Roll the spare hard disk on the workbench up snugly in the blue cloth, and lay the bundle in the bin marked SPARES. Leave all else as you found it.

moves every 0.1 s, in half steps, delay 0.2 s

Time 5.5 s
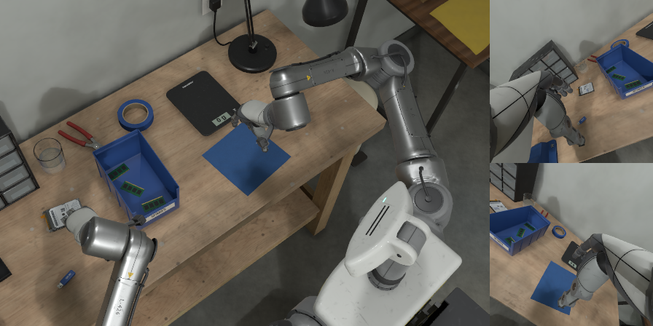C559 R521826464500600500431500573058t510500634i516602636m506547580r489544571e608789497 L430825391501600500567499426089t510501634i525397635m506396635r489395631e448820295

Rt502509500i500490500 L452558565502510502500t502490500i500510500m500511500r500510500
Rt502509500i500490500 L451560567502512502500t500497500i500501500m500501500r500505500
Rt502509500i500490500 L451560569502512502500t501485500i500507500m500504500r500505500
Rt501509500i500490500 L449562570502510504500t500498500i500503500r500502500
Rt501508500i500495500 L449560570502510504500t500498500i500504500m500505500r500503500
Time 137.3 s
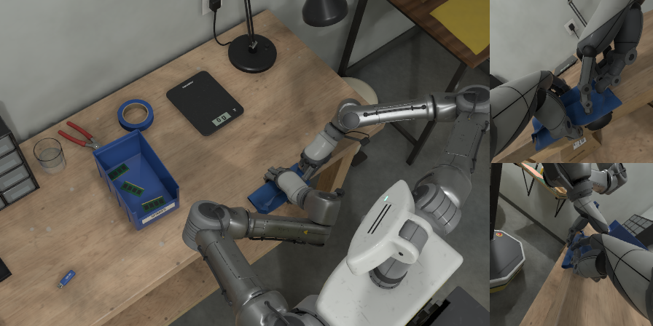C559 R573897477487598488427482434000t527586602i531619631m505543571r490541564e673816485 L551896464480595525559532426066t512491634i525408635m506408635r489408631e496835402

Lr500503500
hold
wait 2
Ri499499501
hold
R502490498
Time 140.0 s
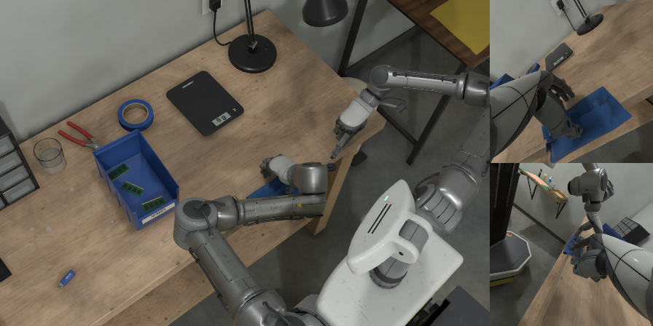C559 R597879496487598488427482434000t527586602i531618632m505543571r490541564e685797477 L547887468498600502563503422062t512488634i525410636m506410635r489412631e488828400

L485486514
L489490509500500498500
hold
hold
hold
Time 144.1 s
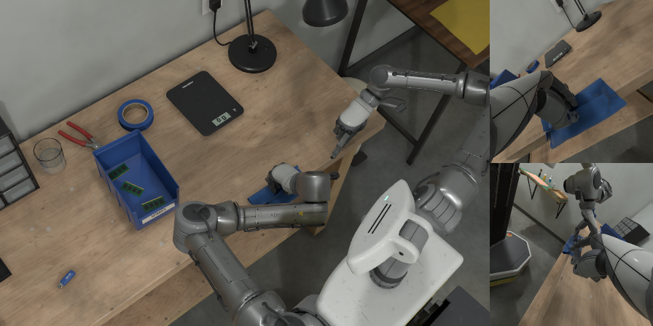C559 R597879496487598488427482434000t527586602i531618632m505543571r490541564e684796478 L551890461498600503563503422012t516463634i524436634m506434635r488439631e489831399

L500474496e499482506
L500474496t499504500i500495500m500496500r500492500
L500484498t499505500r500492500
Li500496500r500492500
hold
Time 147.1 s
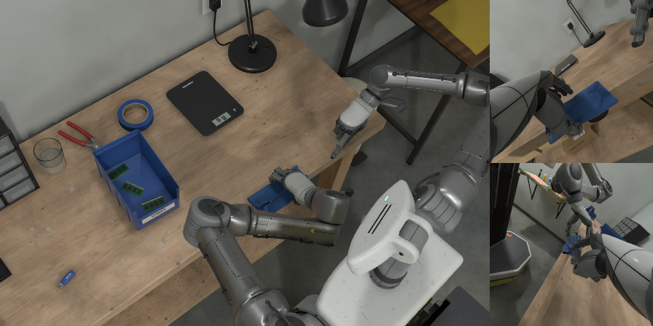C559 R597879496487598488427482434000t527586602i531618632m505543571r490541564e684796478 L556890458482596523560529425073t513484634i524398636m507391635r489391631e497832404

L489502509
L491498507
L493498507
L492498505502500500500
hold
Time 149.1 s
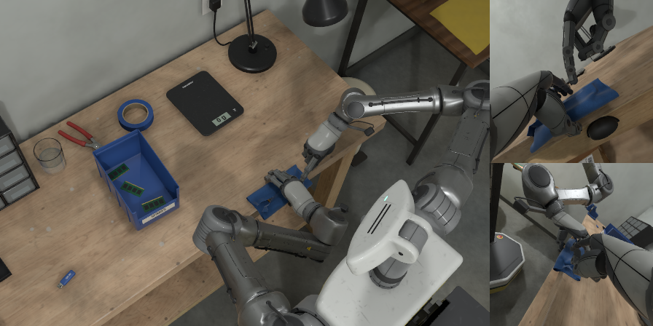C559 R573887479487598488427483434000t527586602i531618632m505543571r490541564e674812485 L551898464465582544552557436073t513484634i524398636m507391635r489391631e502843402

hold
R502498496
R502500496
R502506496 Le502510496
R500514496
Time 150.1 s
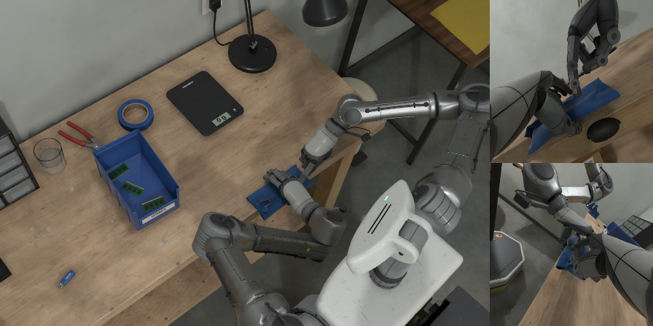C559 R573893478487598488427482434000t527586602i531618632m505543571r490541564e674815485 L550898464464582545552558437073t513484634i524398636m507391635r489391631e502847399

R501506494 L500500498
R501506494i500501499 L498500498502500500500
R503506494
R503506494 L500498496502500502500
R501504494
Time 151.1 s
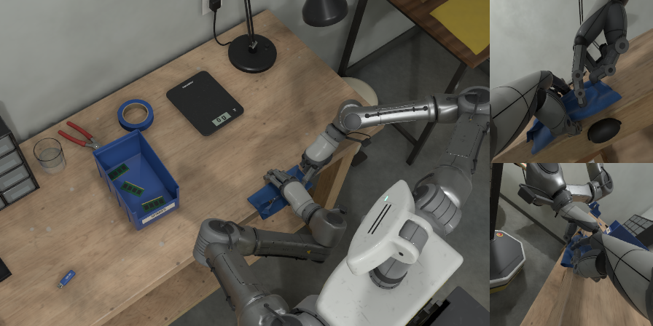C559 R573897477487598488427482434000t527586602i531619630m505543571r490541564e674817484 L550898464463580546550559437074t513484634i524398636m507391635r489391631e502850397

R502502496 L500500498502500502500e503518490
R502504496 L500500496502500502500e503520488
Ri500499500 L502500496504500502500e503518490
L500500498504500504500e505518489
L500500498504500504500e505518489
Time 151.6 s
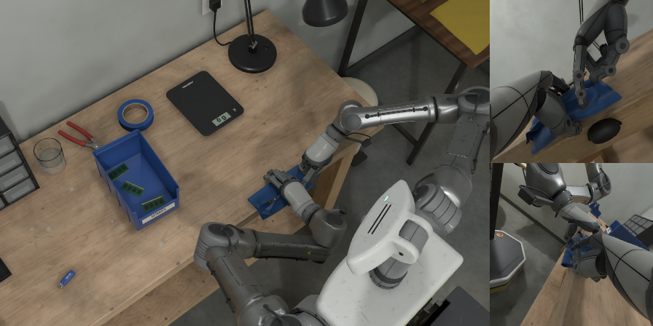C559 R574897476487598488427482434000t527586602i531619631m505543571r490541564e674817484 L550898464462580547550561438074t513484634i524398636m507391635r489391631e502854395

Le503514492
hold
hold
Ri501500500
hold
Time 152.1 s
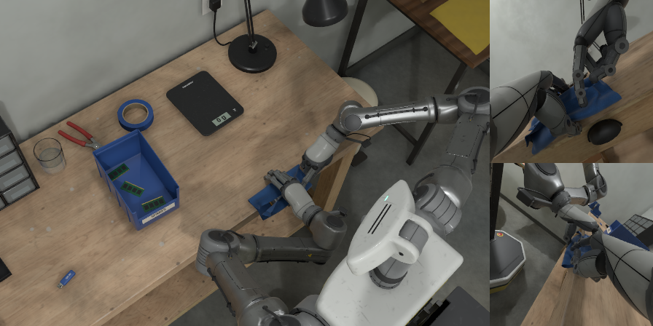C559 R574897476487598488427482434000t527586602i531618631m505543571r490541564e674817484 L550898464461578549549563440074t513484634i524398636m507391635r489391631e503857393

Lt500502500i501499500r500501500
Lt500498500i502505501m500505500r500505501
Ri499500500 Li502505501r499505501
Li501505501m500505500r499505501
Li500505500m500505500r500505501
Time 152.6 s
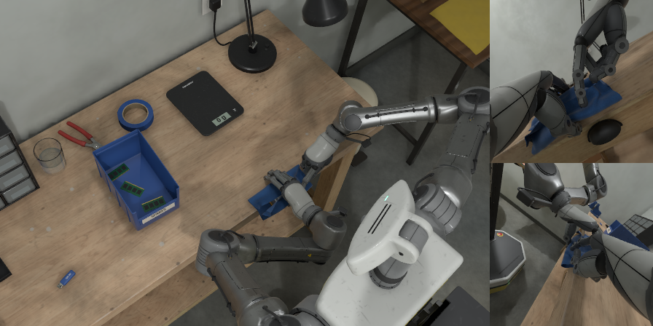C559 R574897476487598488427482434000t527586602i532618631m505543571r490541564e674817484 L550898464461578549549563440071t513484634i526400637m507394635r489394632e503857393

Li499505500m500505500r500505500
Li499505500m500505500r500505500
Li500505500m500505500r500505500
Lm500505500r500505500
Li500505500m500505500r500505500
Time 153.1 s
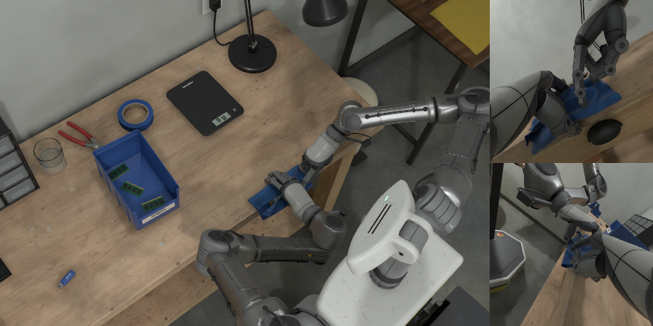C559 R574897476487598488427482434000t527586602i531619631m505543571r490541564e674817484 L550898464461578549549563440064t513484634i526406637m507402635r488402633e503857393

Lm500504500r500505500
Lm500504500r500505500
Li499505500m500504500r500505500
Lm500504500r500504500
Lm500504500r500504500
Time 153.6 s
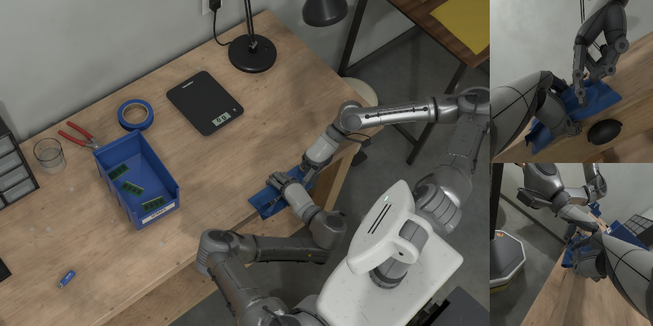C559 R574897476487598488427482434000t527586602i531619631m505543571r490541564e674817484 L550898464461578549549563440061t513485634i526408637m506409635r488410633e503857393

Li500505500m500504500r500504500
Lm500504500
Lm500503500
Li499505500
hold
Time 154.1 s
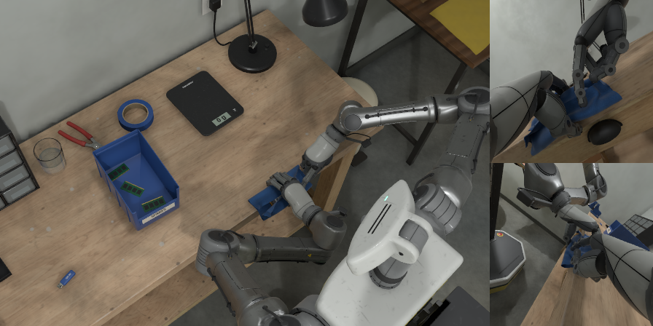C559 R574897476487598488427482434000t527586602i531619631m505543571r490541564e674817484 L550898464461578549549563440058t512487634i525410636m506416636r488414633e503857393

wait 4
Ri500500501
hold
hold
Ri500499500
R500496498i500500499
R502486496i500499500
R504474498e502478502
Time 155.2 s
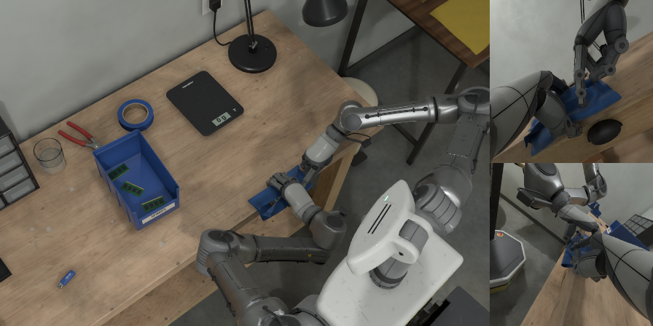C559 R574897476487598488427482434000t527586602i531619631m505543571r490541564e674817484 L550898464461578549549563440058t512487634i525410636m506417636r488414633e503857393

R512462503 Lm500501500
R523456512
R543458526
R560464540 Li500504500m500501499
R569466547 L500496498498500498500
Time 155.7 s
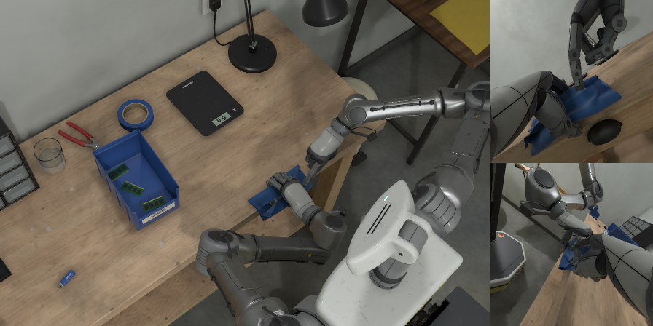C559 R579889479487598489427483434000t527586602i531618632m505543571r490541564e678808482 L550898464461578549549563440058t512487634i525410636m506417636r488414633e503857394

R571468549 L500494498496500496500
R567470547 L500490496491500495500
R563470544 L500486496489500491500m500500501
R550476533 L500482498487500489500
R534484523 L500480498485500488500
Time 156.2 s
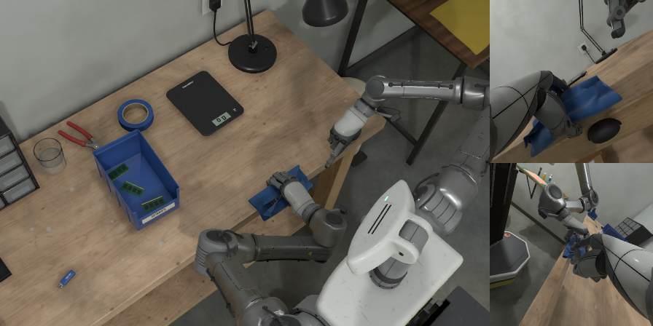C559 R596881492486598489427482434000t527586602i531618632m505543571r490541564e685797477 L551897464464582545551557436057t512487634i525410636m506417635r488414633e501856393

R517492510 L500478498483500488500e488486501
L500478498482500486500e488486501
L498478498482500486500e488488501
L496478498482500486500
L496474502485500488500
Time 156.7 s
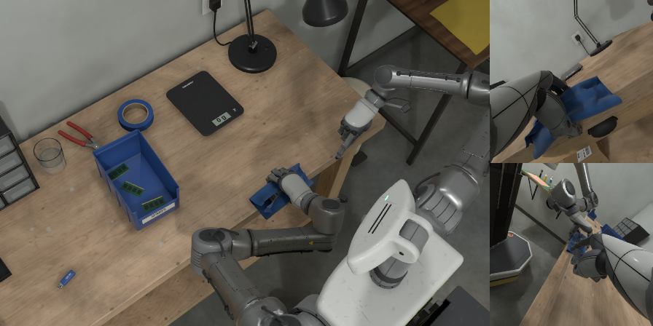C559 R601879496487598488427482434000t527586602i531618632m505543571r490541564e686794476 L551893464475591532557540429057t512487634i525410636m506417636r488415633e498854393

L494474505485500488500
L489474511487500489500
L482474516489500491500
L474476523493500495500
L470478525496500496500e484476506
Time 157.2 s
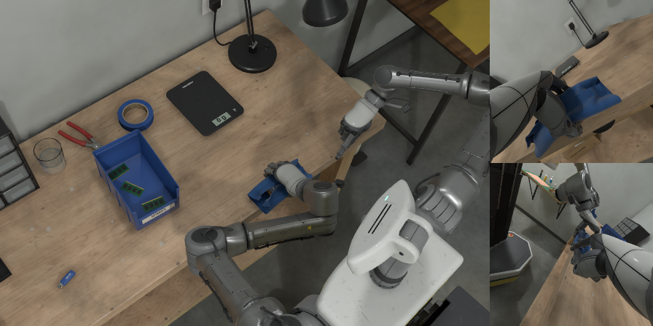C559 R601879496487598488427482434000t527586602i531618632m505543571r490541564e686794476 L549887466485597519561525424057t512487634i525410636m506417636r488415633e495851393

L470480525498500498500e487476507
L472480523e486478505
L478484518500500498500
L483486514
hold
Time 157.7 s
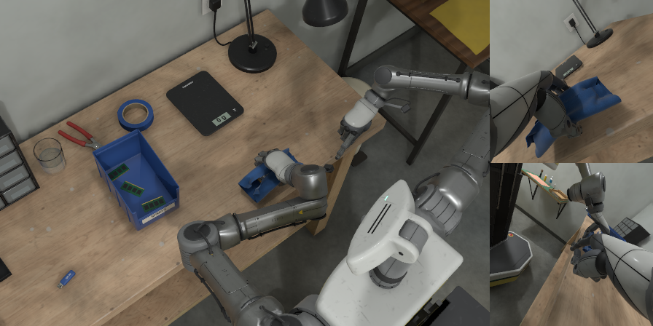C559 R601879496487598488427482434000t527586602i531618632m505543571r490541564e686794476 L542883473487598517561521424057t512487634i525410636m506417636r488415633e491846394

L498494500500500500500
hold
hold
hold
hold
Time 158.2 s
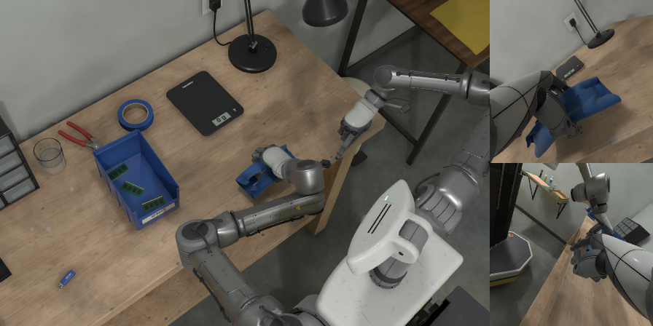C559 R601879496487598488427482434000t527586602i531618632m505543571r490541564e686794476 L541882474487598516561521424057t512487634i525410636m506417636r488415633e491846394

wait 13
L491490495500504500500
L481480494500508500500
L469466493498514500500
L459456490498522498500
L444444488498528498500e426454465
L436434486498532498500e419444456
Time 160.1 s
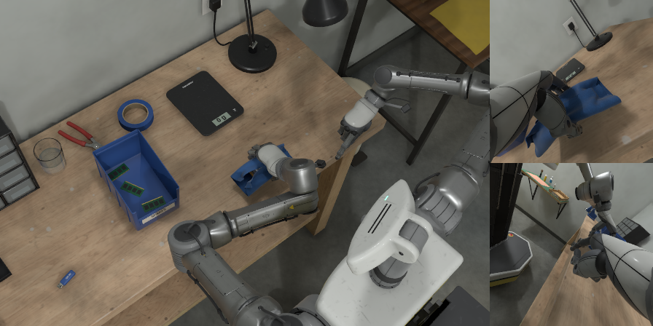C559 R601879496487598488427482434000t527586602i531618632m505543571r490541564e686794476 L535877473489598516554520418057t512487634i525410636m506417636r488415633e483842390

L432432485496534498500e418440448
L430434485496536498500e424442442
L428442487498536498500e429446437
L428450487498536498500
L426460485496534498500
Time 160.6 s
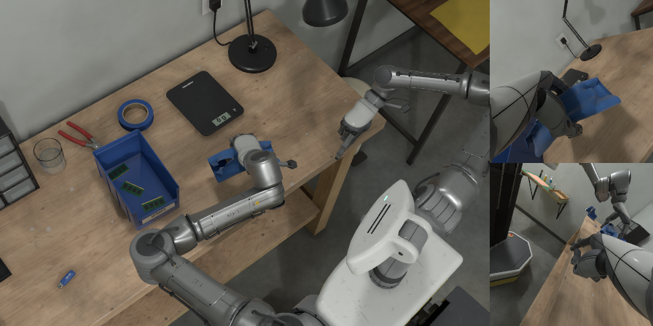C559 R601879496487598488427482434000t527586602i531618632m505543571r490541564e686794476 L518861470495599516526517405057t512487634i525410636m506417636r488415633e463827376

L426466485496534500500
L426474485496534500500
L426482485496536500500
L424488486496536500500
L424494486496534500500
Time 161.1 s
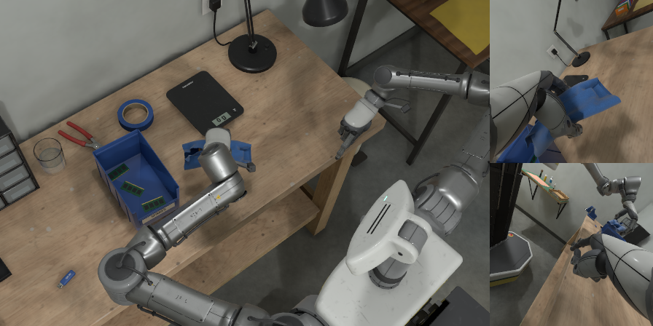C559 R601879496487598488427482434000t527586602i531618632m505543571r490541564e686794476 L500854466499599513495513401057t512487634i525410636m506417636r488415633e451815359

L424498486496534500500
L424500486496534500500
L424498486496536500500
L424498484496536500500
L424498486496534502500
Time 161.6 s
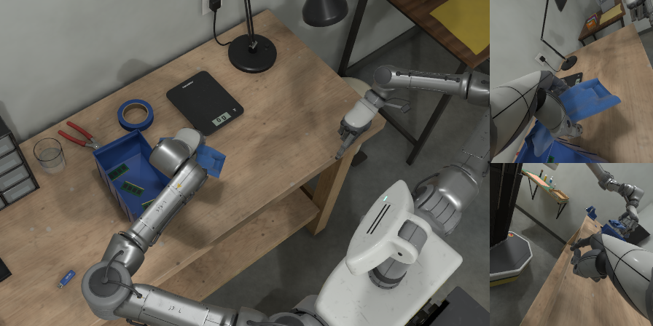C559 R601879496487598488427482434000t527586602i531618632m505543571r490541564e686794476 L481854463502600509465509407057t512487634i525410636m506417636r488415633e447805350

L424498486496534502500
L426498485496536502500
L428498485496536502500
L428498485496536502500
L430500485496534502500
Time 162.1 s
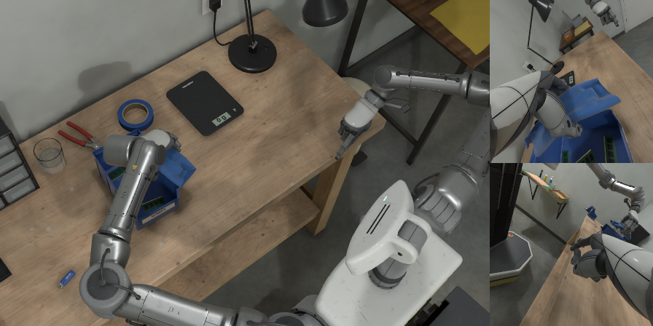C559 R601879496487598488427483434000t527586602i531618632m505543571r490541564e686794476 L461854459503600506437507422057t512487634i525410636m506417636r488415633e447805351

L438500486496530502500
L449500489496526502500
L463498492496518502500
L475498493496512502500
L487498493
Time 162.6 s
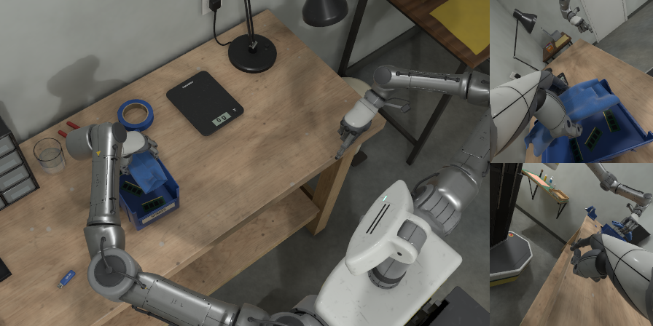C559 R601879496487598488427483434000t527586602i531618632m505543571r490541564e686794476 L446854457504600503420505440057t512487634i525410636m506417636r488415633e451806361

Le505492514
Re493504507
hold
hold
hold
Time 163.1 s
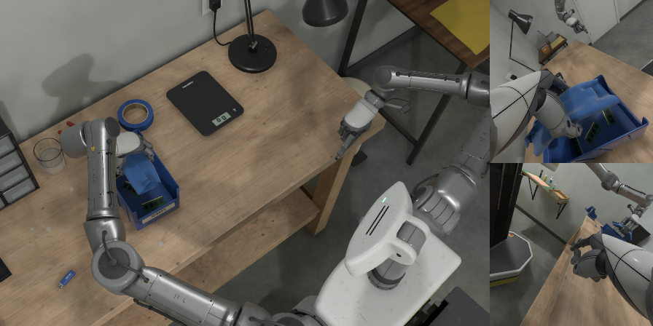C559 R601879496487598488427483434000t527586602i531618632m505543571r490541564e686793476 L445854457503600502419503442057t512487634i525410636m506417636r488415633e451804362

hold
hold
hold
hold
hold
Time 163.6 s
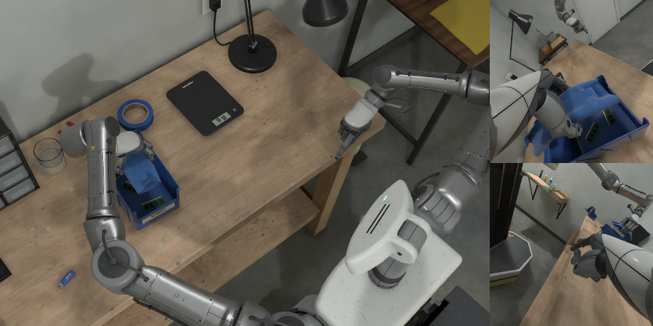C559 R601879496487598488427482434000t527586602i531618632m505543571r490541564e686794476 L445854456503600501419503442057t512487634i525410636m506417636r488415633e451804362

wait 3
L502506496500500502500
L500518498498500504500
L498534500497500506500
L496544502495500507500
L496552502497500506500
L496554500497500506500
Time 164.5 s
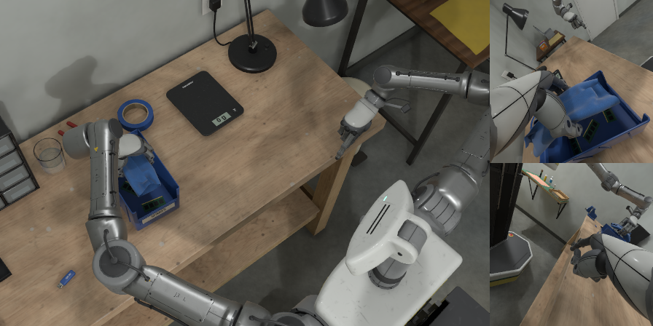C559 R601879496487598488427483434000t527586602i531618632m505543571r490541564e686794476 L444861457500600499419499442057t512487634i525410636m506417636r488415633e452807364

L500558498
L500562496
L500562496500500502500
L502562496
L502552496500500502500
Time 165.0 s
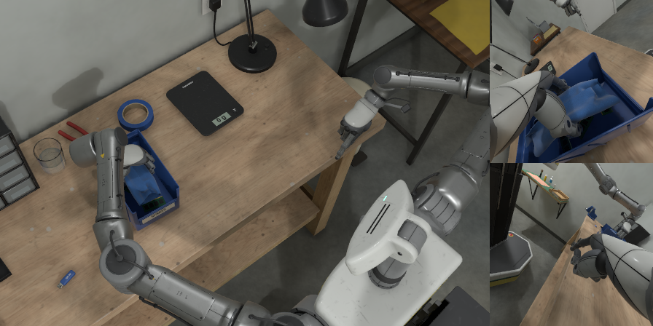C559 R601879496487598488427483434000t527586602i531618632m505543571r490541564e686793476 L443877457497600497419495442057t512487634i525410636m506417636r488415633e454815367

L503542494
L503530492
L505524489
L505518491
L503514492
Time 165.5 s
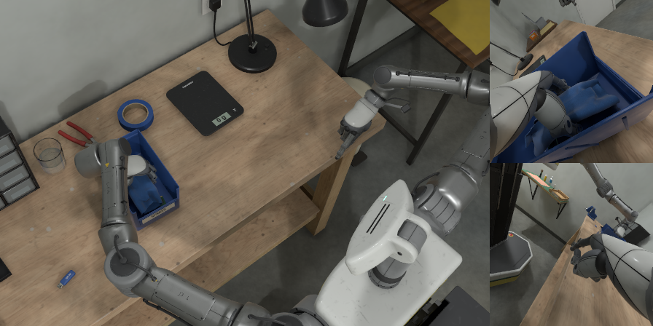C559 R601879496487598488427482434000t527586602i531618632m505543571r490541564e686793476 L444888457496600497419495442057t512487634i525410636m506417636r488415633e456821367

L501508494
L502502496
hold
hold
hold
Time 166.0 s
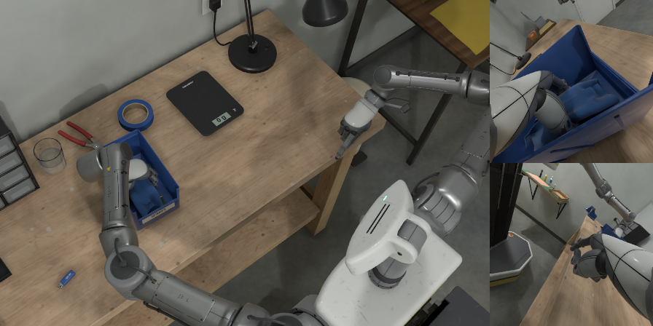C559 R601879496487598488427482434000t527586602i531618632m505543571r490541564e686793476 L444890456496600497419495442057t512487634i525410636m506417636r488415633e456823366

hold
Lt499507500i499498500m500497500r501498499
hold
Lt499507500m500497500r500498499
Lt499504500i500498499m500497500r500497500
Lt499504500m500497500r500496500
Lm500497500
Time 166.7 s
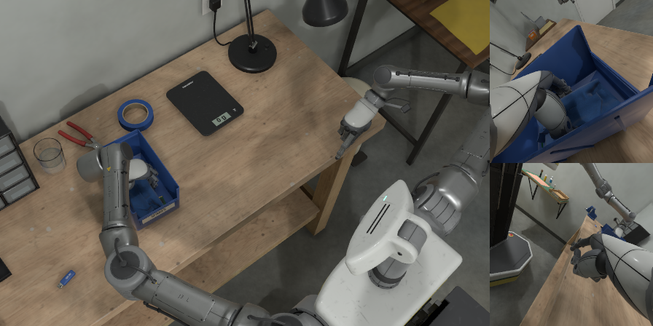C559 R601879496487598488427482434000t527586602i531618632m505543571r490541564e686793476 L444890456496600497419495442069t511496634i524408636m506413636r489412632e456823366

Lt500503500m500497500r500497500
Lm500497500r500497499
Lm500497500
L500500496m500497500
hold
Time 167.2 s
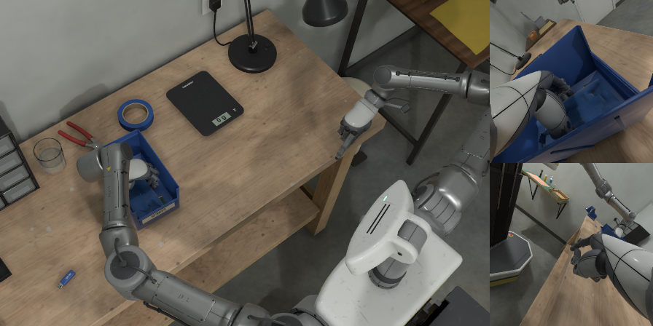C559 R601879496487598488427482434000t527586602i531618632m505543571r490541564e686794476 L444890456496600497419495442076t510500634i524407635m506408636r489406631e456823366

hold
L502488496
L502480496e499484508
L498470500
L497466506
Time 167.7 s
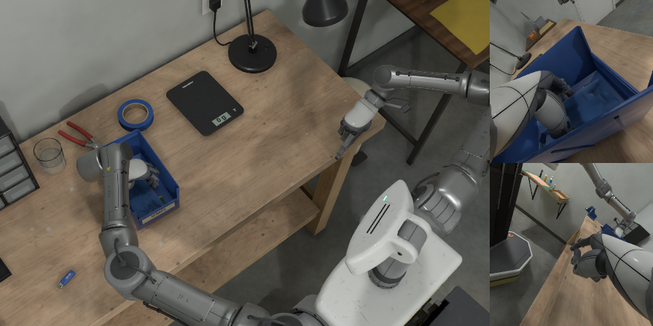C559 R601879496487598488427482434000t527586602i531618632m505543571r490541564e686794476 L444889456496600497419495442077t510500634i524407635m507407636r489406631e455821366

L490470517
L482480524
L483488526
L490494517
L495496507
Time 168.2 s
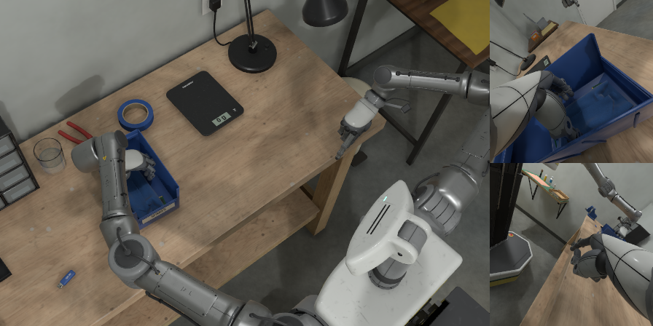C559 R601879496487598488427483434000t527586602i531618632m505543571r490541564e686794476 L441883461496600497419495442078t510500634i524407635m507407636r489406631e459818374

hold
hold
hold
Lt501493500i500508500m500508500r500508500
Lt502489500i503507501m501506501r499507501
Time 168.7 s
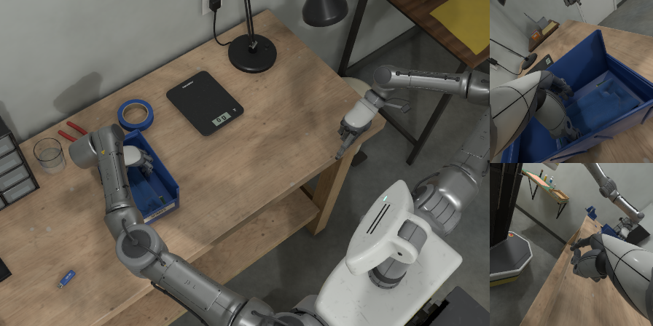C559 R601879496487598488427483434000t527586602i531618632m505543571r490541564e686793476 L440883462496600497419495442078t510500634i524407635m507407636r489406631e461817377

Li503505501m501505501r499506501
Li501505501m500506501r500506501
Li499506500m500506500r500507500
Li499507500m500507500r500507500
Li499507500m500507500r500507500
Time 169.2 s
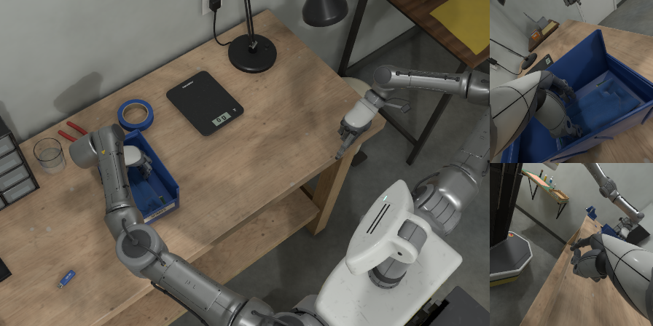C559 R601879496487598488427482434000t527586602i531618632m505543571r490541564e686793476 L440883462496600497419495442056t512489634i527417637m507417637r488418632e461817377

Li499507500m500507500r500506500
Li499507499m499507499r500507500
Li499508499m499508499r500507499
hold
Lm500503499
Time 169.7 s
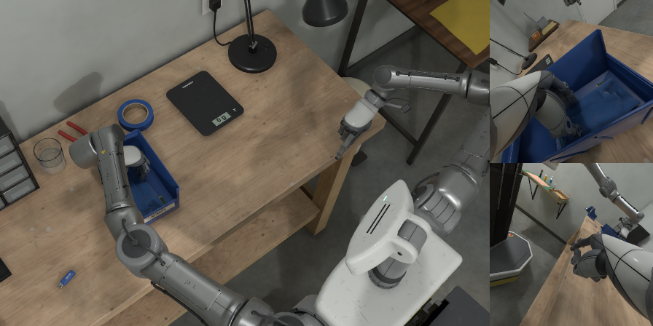C559 R601879496487598488427482434000t527586602i531618632m505543571r490541564e686793476 L440883462496600497419495442044t512489634i525429636m506429636r488429632e461817377

hold
L504506498503500494500
L504516502507500489500
L504520502507500489500
L504516498505500493500
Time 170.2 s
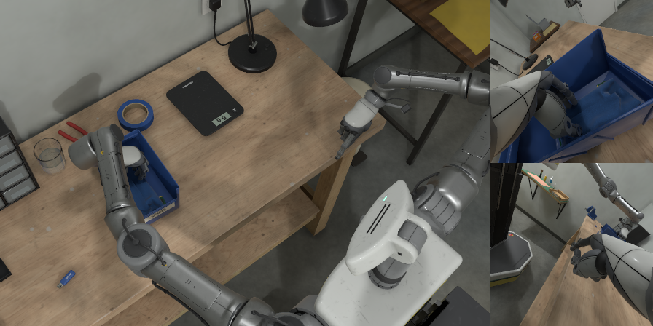C559 R601879496487598488427483434000t527586602i531618632m505543571r490541564e686793476 L440885463500600499418499442041t512489634i525432635m506432635r488431631e463819379

L504512496504500498500
L503510494
hold
hold
hold
